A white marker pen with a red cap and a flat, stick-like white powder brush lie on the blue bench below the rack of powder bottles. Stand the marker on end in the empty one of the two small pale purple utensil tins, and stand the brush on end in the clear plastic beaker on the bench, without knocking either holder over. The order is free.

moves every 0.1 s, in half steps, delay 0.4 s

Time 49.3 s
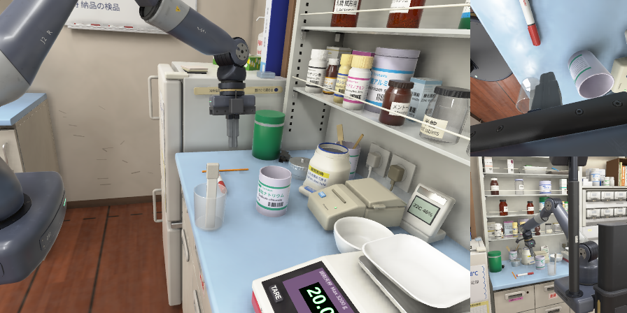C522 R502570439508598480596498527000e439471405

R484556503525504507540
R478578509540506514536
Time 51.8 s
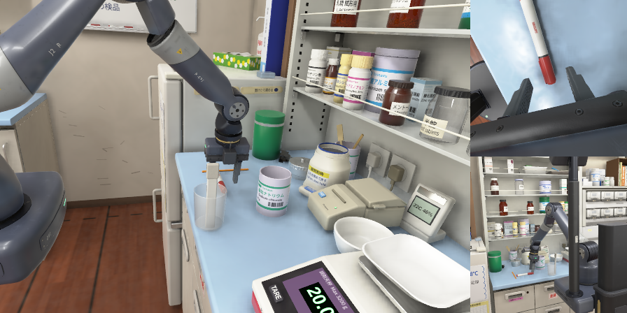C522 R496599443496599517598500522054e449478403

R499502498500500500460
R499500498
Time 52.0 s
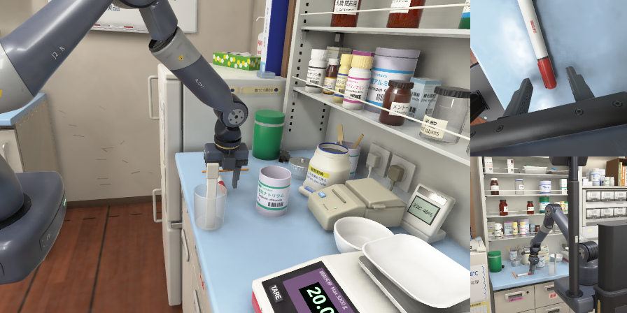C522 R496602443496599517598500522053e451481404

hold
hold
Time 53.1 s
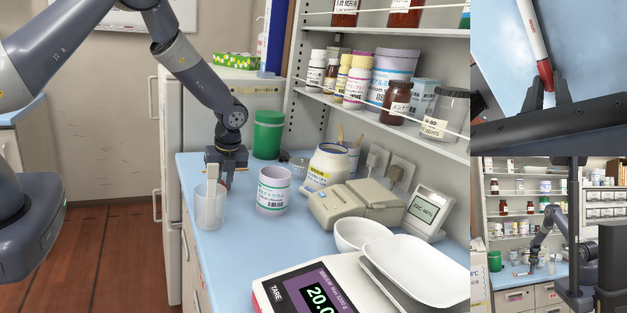C522 R496602443496599516597500522018e451482404

R526390475451496486500
R533392471445496484500
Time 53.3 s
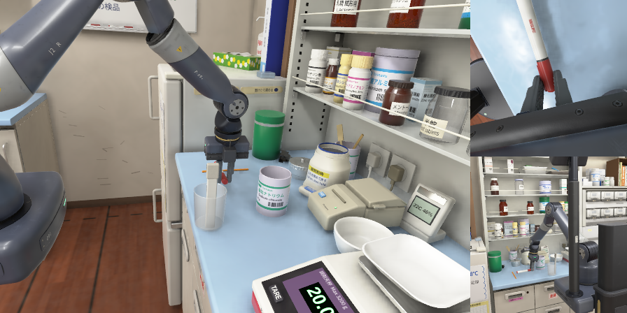C522 R497594443498599513597499522018e449478403

R538398469439496482500
R542406468437496480500
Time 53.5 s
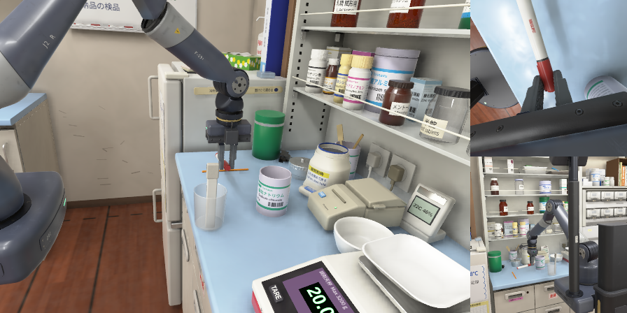C522 R498583441501600501597499523018e444473403

R545418471434496479500
R544430473433496480500
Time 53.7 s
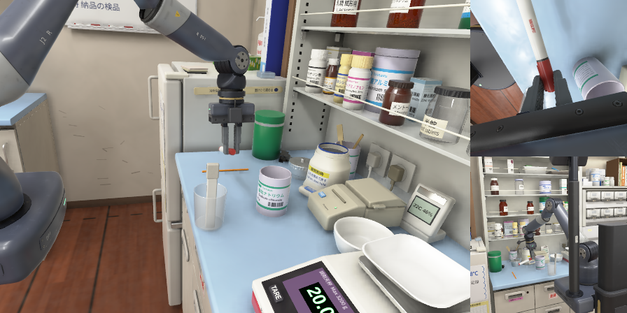C522 R502571439507598482597498525018e440471404

R541444478433494480500
R541456483433494482500
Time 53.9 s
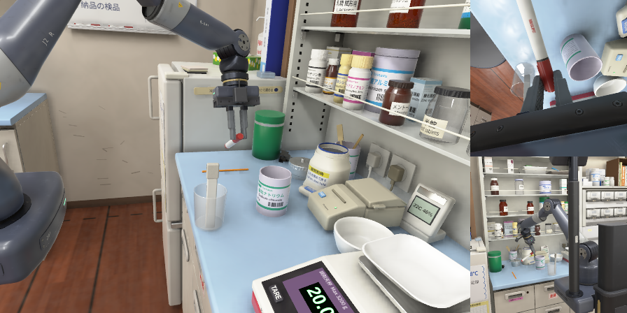C522 R506561435514591461596497527018e439472407

R541470483435494481500
R540482481438496482500
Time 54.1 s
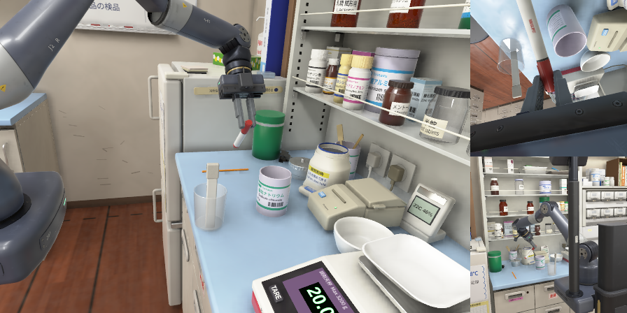C522 R511552433521578441596497529018e440476412

R543496469451496486500
R543508459467496490500
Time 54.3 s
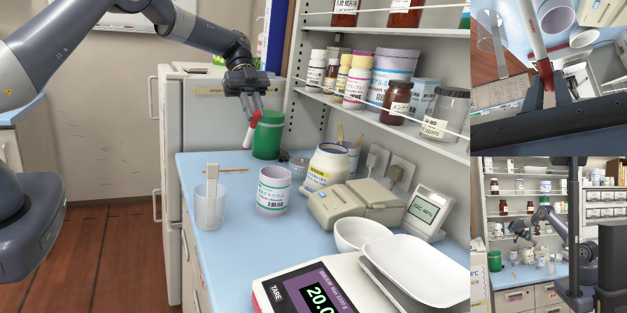C522 R515546431527559424595497532018e442483417

R534514462482498495500
R518516477
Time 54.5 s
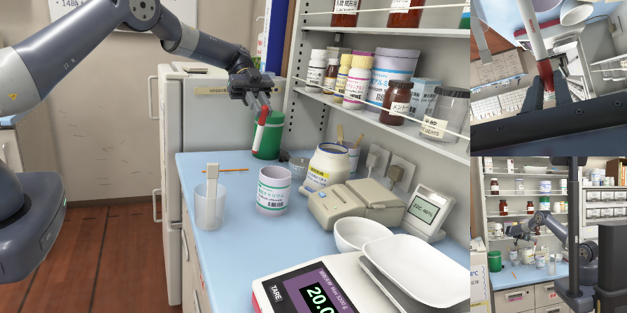C522 R520543429532538413594498534018e445490422

R507510489
hold
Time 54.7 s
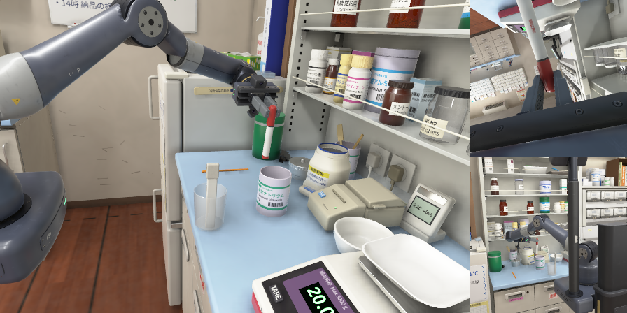C522 R525543426534522409594499535018e448498424

R499500496
hold
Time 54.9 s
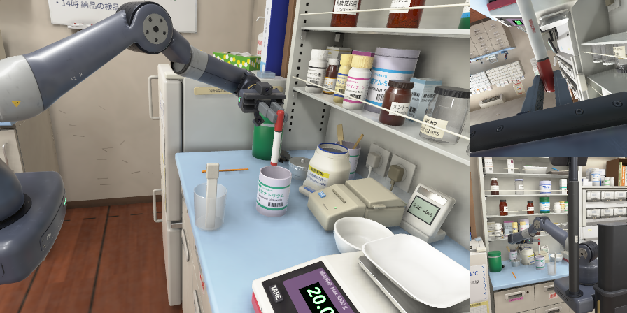C522 R528545422535517408594500535018e451501423

hold
hold
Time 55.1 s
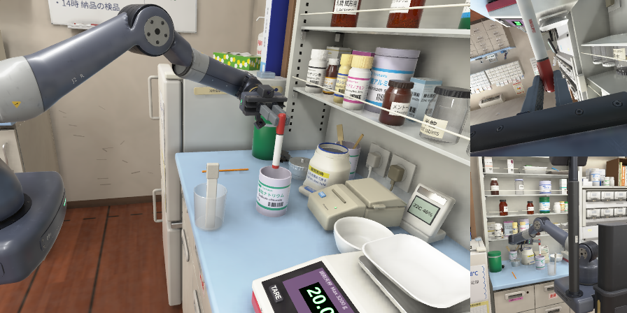C522 R529546422535517408594500535018e451502423

R499512498
R499528498
R499554498501498497500
R497572497
R497580499
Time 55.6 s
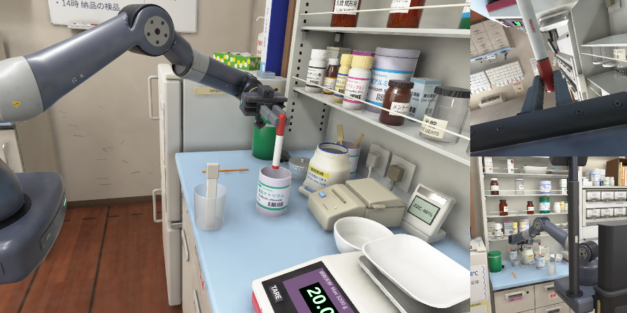C522 R529546422535517408594500535018e451502423

R499576498
R499564498
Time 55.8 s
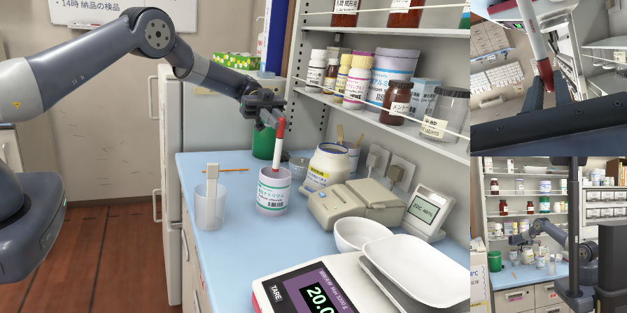C522 R529549422535517408594500535018e452504424

R499548498
R499532498
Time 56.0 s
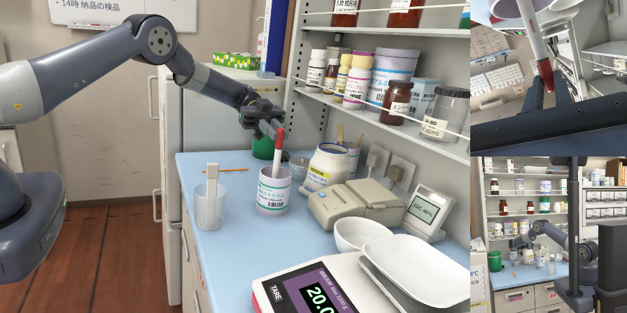C522 R529557422536517408593499536018e453507425

R499520498
hold
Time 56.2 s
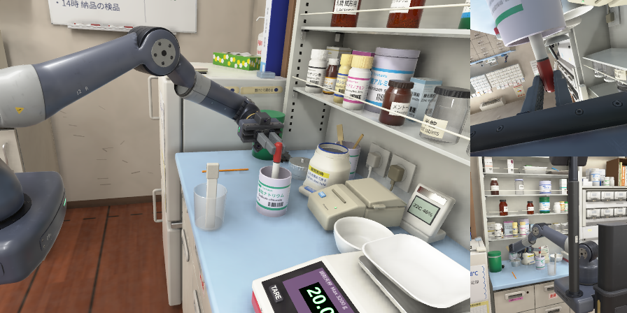C522 R529566422536517408593499536018e454513426

hold
hold
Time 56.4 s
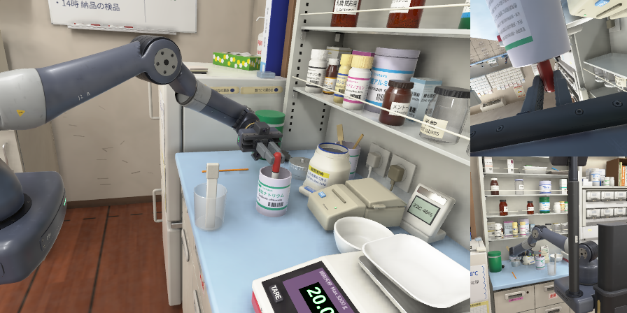C522 R529571422536517408593499536018e455517427

R497500497500500500512
hold
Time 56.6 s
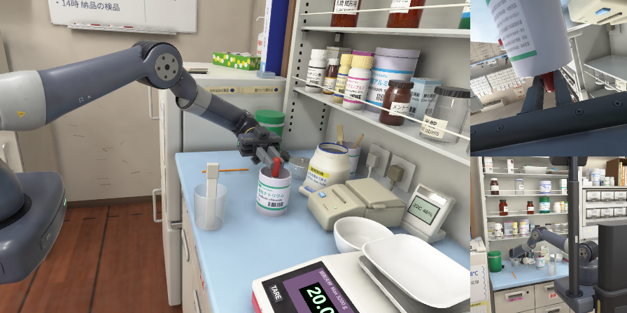C522 R529574422536517408593499536018e455519427

R499498498
hold
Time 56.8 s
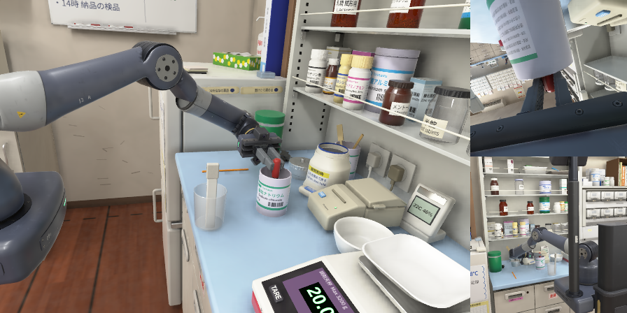C522 R529574422536517408593499536018e455520427

R496494501500500500524
R493488511
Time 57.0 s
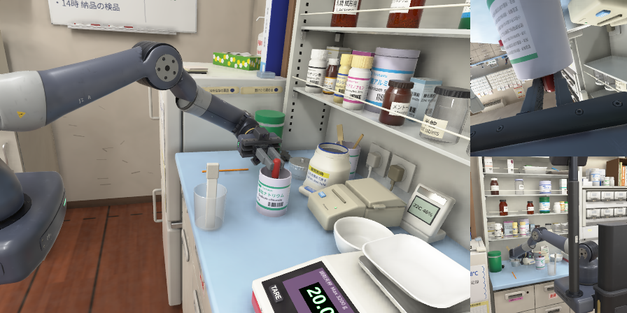C522 R529574422536517408593499536023e455519427

R487476525
R482462542
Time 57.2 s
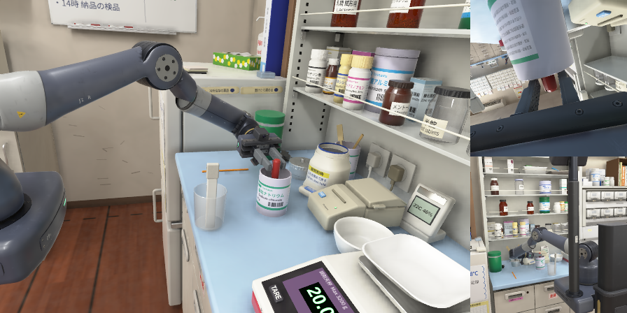C522 R529574422536517408593499536030e455520427

R477446554
R475438559
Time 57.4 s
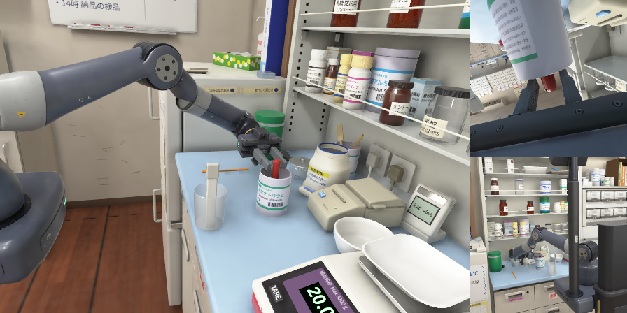C522 R529574422536517408593499536039e455519427

R476440556
R479448547
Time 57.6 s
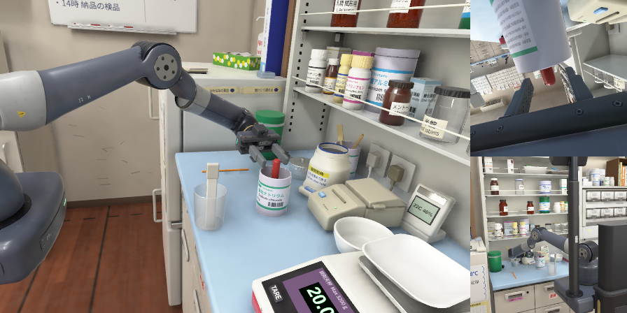C522 R528572425536517408593500536054e454519428

R485460532
R489474518500498500500
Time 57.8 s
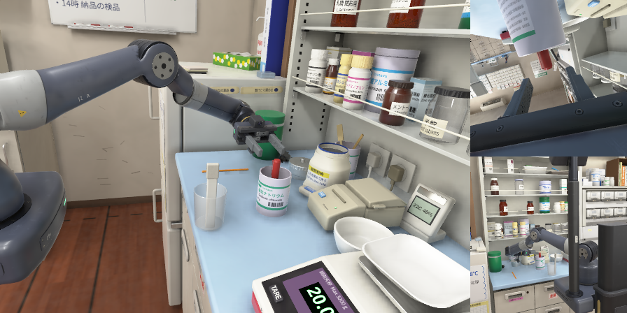C522 R525566431536517408593499536054e452519430

R494486506
R496492501
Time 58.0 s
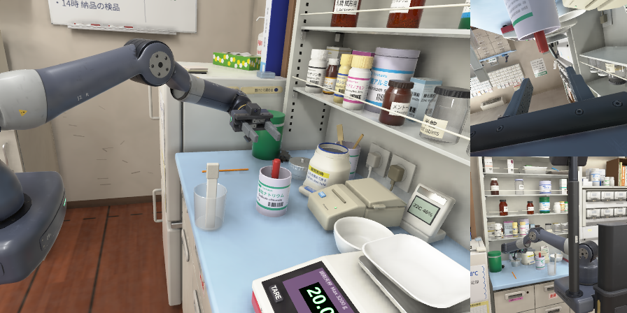C522 R523560438536517408593499536054e449519433

hold
hold
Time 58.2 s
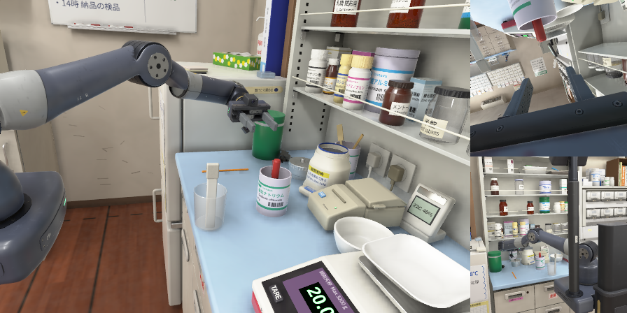C522 R521555442536517408593499536054e448520434

hold
hold
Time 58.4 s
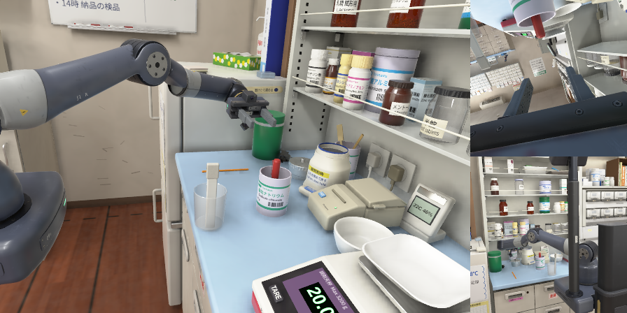C522 R521554443536517409593499537054e447519435

hold
hold
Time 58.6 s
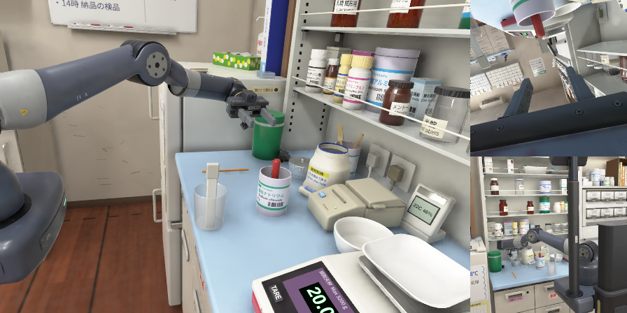C522 R520554443536517408593500537054e447519435

hold
hold
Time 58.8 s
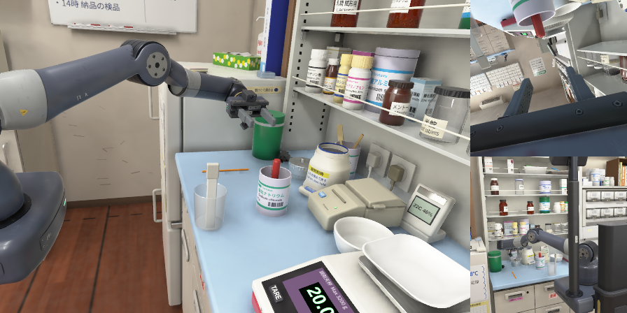C522 R520554443536517408593499537054e447519435

hold
hold
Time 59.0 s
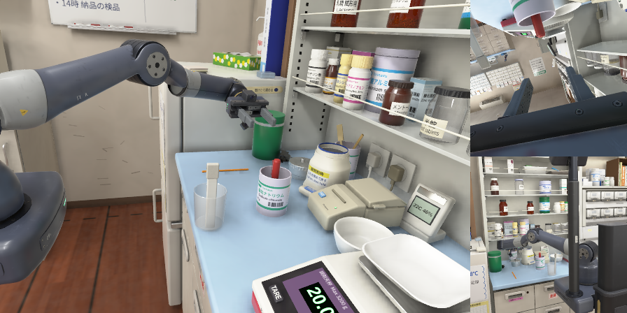C522 R520554443536517408593499537054e447519435

hold
hold
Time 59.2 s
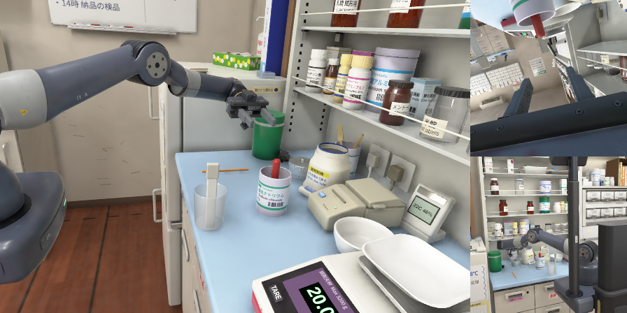C522 R520554443536517408593499537054e447519435

done
